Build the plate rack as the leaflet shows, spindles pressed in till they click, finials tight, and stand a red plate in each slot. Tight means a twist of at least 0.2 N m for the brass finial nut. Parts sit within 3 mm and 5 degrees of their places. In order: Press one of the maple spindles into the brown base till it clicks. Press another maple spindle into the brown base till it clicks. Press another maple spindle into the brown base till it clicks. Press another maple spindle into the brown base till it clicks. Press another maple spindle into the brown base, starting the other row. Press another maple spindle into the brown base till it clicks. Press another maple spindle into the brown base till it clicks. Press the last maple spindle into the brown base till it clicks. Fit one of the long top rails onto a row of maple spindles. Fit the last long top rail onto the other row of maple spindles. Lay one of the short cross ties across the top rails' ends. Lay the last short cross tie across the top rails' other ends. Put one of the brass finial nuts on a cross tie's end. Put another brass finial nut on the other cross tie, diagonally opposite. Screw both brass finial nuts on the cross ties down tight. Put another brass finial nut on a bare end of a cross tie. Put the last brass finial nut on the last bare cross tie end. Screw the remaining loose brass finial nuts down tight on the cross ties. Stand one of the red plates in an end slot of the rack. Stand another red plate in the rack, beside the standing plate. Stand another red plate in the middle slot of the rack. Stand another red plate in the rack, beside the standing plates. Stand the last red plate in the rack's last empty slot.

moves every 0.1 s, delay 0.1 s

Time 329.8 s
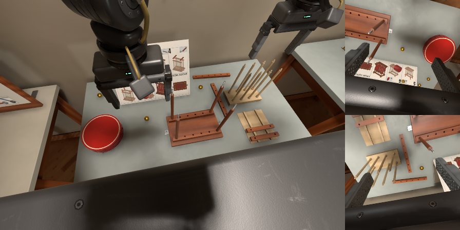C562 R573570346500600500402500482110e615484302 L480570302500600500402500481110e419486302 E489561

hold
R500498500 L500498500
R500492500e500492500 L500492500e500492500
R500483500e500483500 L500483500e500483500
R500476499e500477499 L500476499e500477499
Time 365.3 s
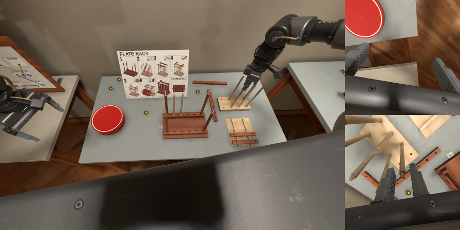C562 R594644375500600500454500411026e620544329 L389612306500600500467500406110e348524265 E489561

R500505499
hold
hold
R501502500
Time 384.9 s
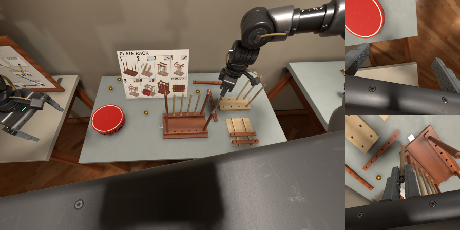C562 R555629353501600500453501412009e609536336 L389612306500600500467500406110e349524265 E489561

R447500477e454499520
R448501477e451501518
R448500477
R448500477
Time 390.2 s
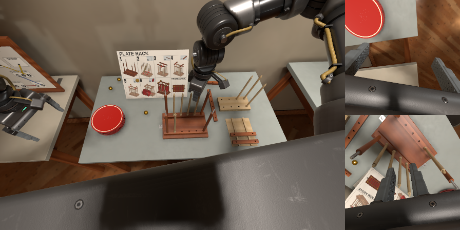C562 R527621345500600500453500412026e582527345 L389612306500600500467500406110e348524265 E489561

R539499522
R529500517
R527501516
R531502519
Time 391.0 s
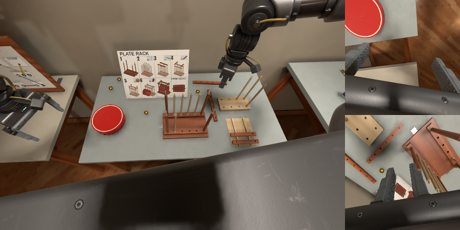C562 R558622363500600500453500412026e607529336 L389612306500600500467500406110e349524265 E489561

R548508528
R548508529
R548508528
R548508528
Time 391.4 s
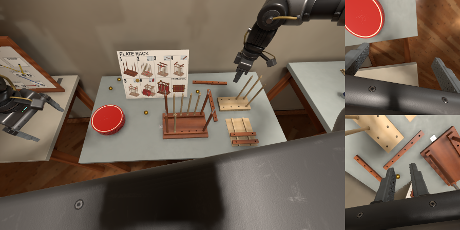C562 R578626374500600500453500411026e614531332 L389612306500600500467500406110e348524265 E489561

R548508528
R548508528
R541506524
R529505517
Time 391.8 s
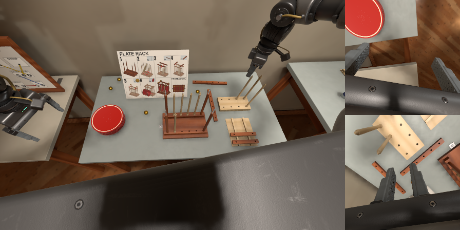C562 R598629386500600500453500412026e615535332 L389612306500600500467500406110e348524265 E489561

R517503511501499500500
hold
hold
R500499500
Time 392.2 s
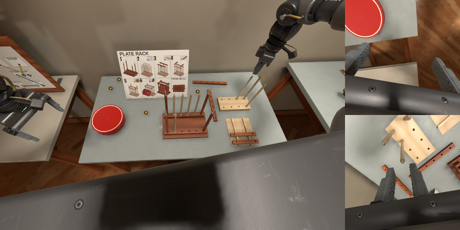C562 R606630391499600500454500411026e613538334 L389612306500600500467500406110e349524265 E489561

hold
R500501500
R500509500e500510501
R500519499500500499500e498519502
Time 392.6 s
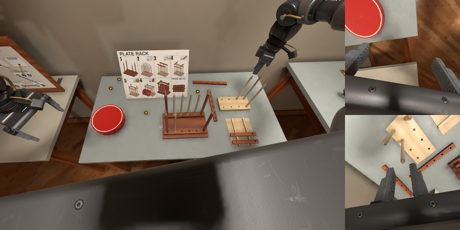C562 R606631391500600500454500411026e613538334 L389612306500600500467500406110e348524265 E489561

R501528499
R500532500
R500527500
R500520500500500500474
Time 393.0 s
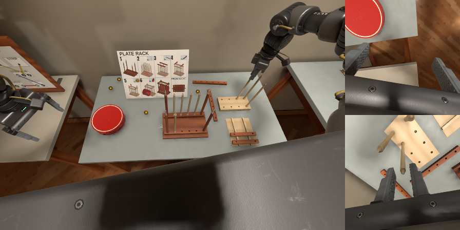C562 R606642391501600500454500411026e612545335 L389612306500600500467500406110e348524265 E489561

R500511500
hold
R500501499
hold
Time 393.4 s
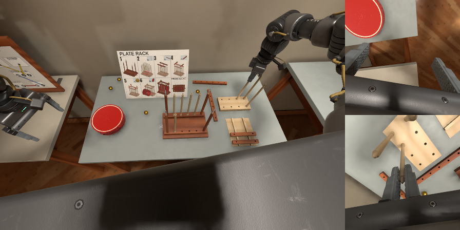C562 R606646391501600500454500411009e611549336 L389612306500600500467500406110e349524265 E489561

hold
hold
hold
hold
R500490500
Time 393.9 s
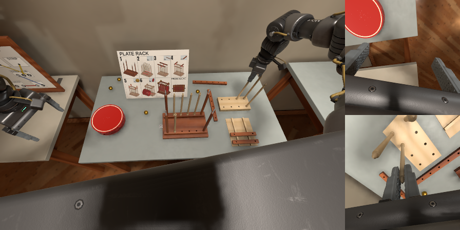C562 R606646391500600500454500411009e612549335 L389612306500600500467500406110e349524265 E489561

R500478500
R498465500
R495461496
R483469488
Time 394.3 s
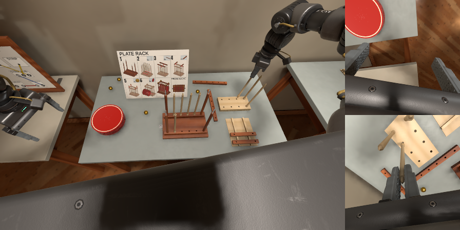C562 R606636391500600501454501411009e613544334 L389612306500600500467500406110e348524265 E489561

R471482480
R461493474e507491494
R456498471
R454500469
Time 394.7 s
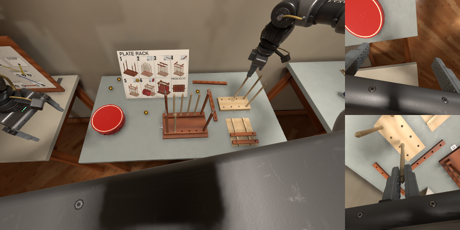C562 R593629382501600501454501411009e617538331 L389612306500600500467500406110e348524265 E489561

R453500469
R453500469
R453501469
R454501469e483498511
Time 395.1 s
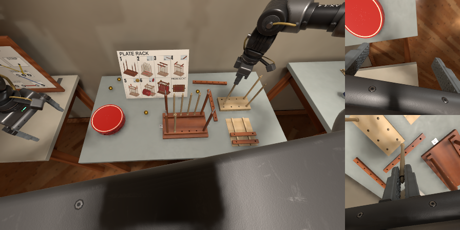C562 R574629370501600501454501411009e617538332 L389612306500600500467500406110e348524265 E489561

R453501469e476491514
R453500469e473488515
R453500469e469493516
R453500469
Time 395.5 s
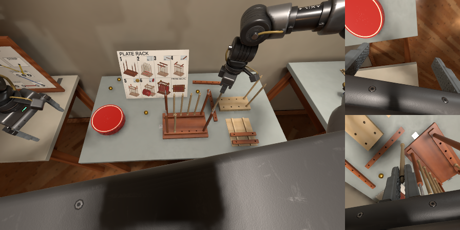C562 R556630357501600501454501411009e608536337 L389612306500600500467500406110e349524265 E489561

R453500470
R453500471
R452501472
R452500472e451501514
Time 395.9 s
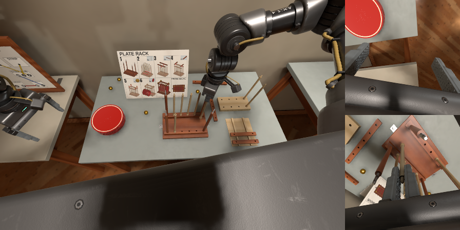C562 R536630345501600500454501411009e593536344 L389612306500600500467500406110e348524265 E489561

R452500472e447499511
R456502474e450502508
R462506477e454506505
R475512485
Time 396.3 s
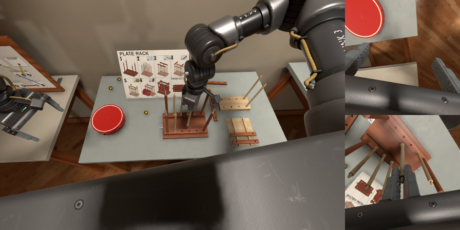C562 R517630334501600500454501411009e572536348 L389612306500600500467500406110e349524266 E489561

R488516493
R497512498
R500504500
hold
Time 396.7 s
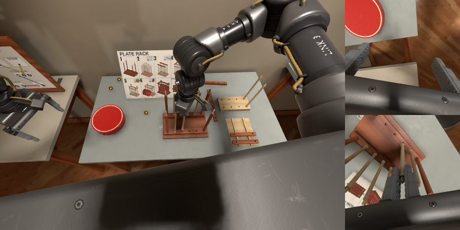C562 R512635331501600500454500411009e563541349 L389612306500600500467500406110e349524265 E489561

hold
hold
R500502499
R501504498
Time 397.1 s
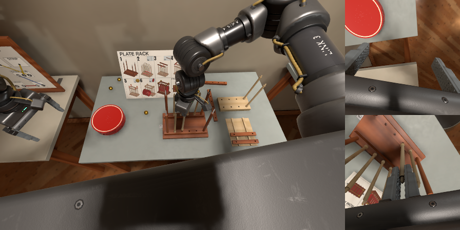C562 R512635331500600500454500411009e563541350 L389612306500600500467500406110e349524266 E489561

R501505498
R500505499
R500505500
R500507500
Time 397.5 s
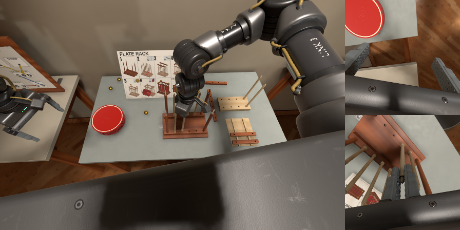C562 R512638330501600500454500411009e563542349 L389612306500600500467500406110e348524265 E489561

R500510500
R500512499
R501512499
R500511500
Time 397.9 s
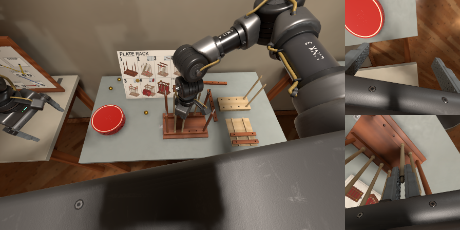C562 R512642330501600500454501411009e562546350 L389612306500600500467500406110e349524265 E489561

hold
hold
R500501499
R500496499
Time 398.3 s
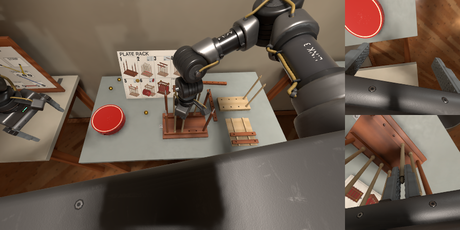C562 R512642331500600501454501411009e562547350 L389612307500600500467500406110e348524266 E489561

R500495499
hold
hold
R500495499
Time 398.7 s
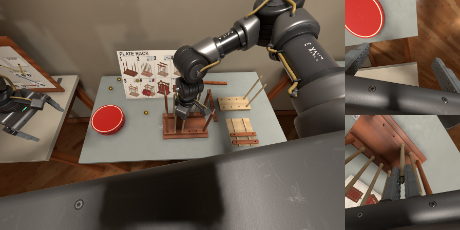C562 R512642330500600500454500411009e563546349 L389612306500600500467500406110e349524265 E489561

hold
R500495499500500500517
hold
hold
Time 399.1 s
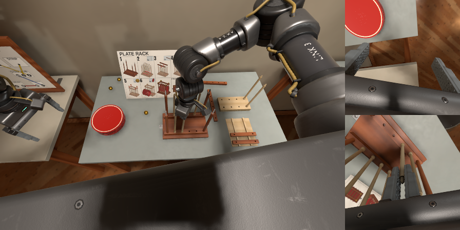C562 R512642330500600500454500411010e563547349 L389612306500600500467500406110e349524265 E489561

hold
hold
hold
R500494501
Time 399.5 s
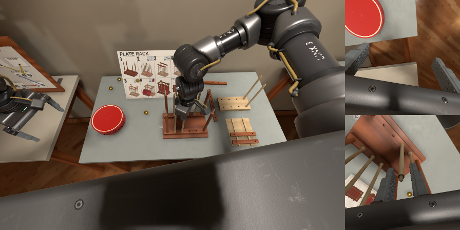C562 R512641330500600500454500411026e563546350 L389612306500600500467500406110e349524266 E489561

R500483500
R503470501e505474498
R510462503e513464496
R522463509e525457493
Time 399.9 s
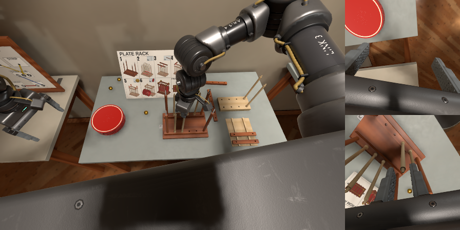C562 R513632331500600500454500411026e564540349 L389612306500600500467500406110e349524265 E489561

R537474516e543466491
R549485521e554480488
R554490522
R550493520
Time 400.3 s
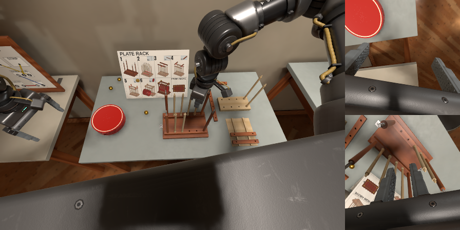C562 R529622337500600500454500411026e579527346 L389612306500600500467500406110e349524266 E489561

R540495516
R532498513
R530499513
R535502516
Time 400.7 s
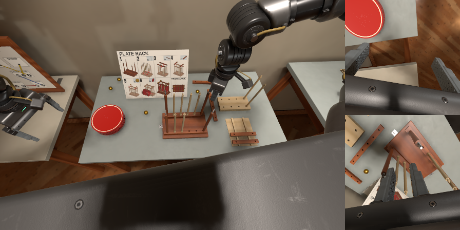C562 R545621344500600500454500411026e598526340 L389612306500600500467500406110e348524265 E489561

R545504520e534504482
R553506522e538504478
R555507522e537507477
R553507521e531509479
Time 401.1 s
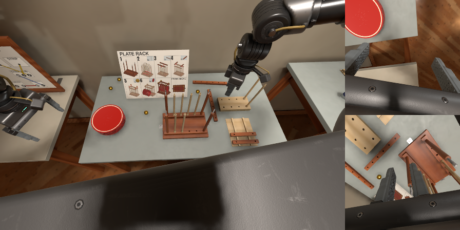C562 R563622352500600500454500411026e613528332 L389612306500600500467500406110e348524265 E489561

R553506522
R552506523
R553507523
R554508523
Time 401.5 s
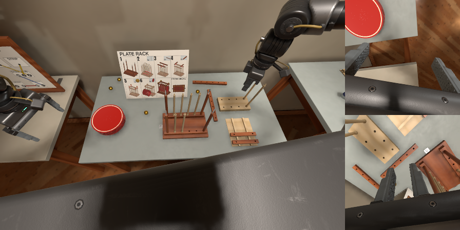C562 R585625361500600500454500411026e625532324 L389612306500600500467500406110e349524266 E489561

R554508523
R553507522
R551507522500501499500
R545506520
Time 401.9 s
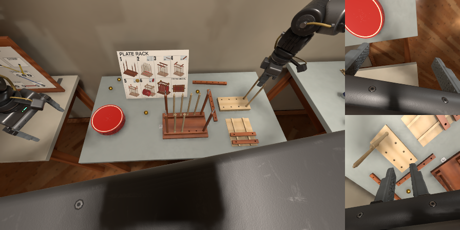C562 R607629370500600500454500411026e630536319 L389612306500600500467500406110e348524265 E489561

R533504516
R520502510
R509501504
hold
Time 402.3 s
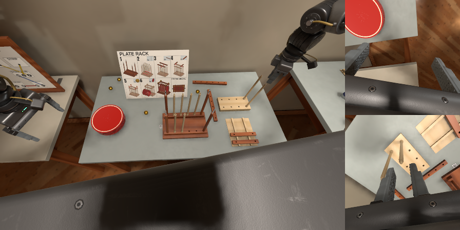C562 R619630376500600499453500411026e629538320 L389612306500600500467500406110e348524265 E489561

hold
hold
R499509501
R499519502
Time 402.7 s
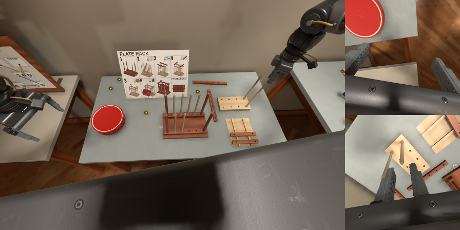C562 R620630376500600500453500411026e629538320 L389612306500600500467500406110e349524266 E489561

R499529501500500501500
R499531501
R500528500
R500520500501500500474
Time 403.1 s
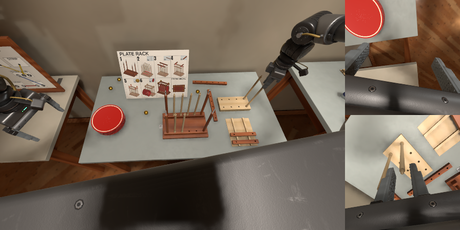C562 R619642376500600499453499412026e628543322 L389612306500600500467500406110e348524265 E489561

R500511500
R500504500
hold
hold
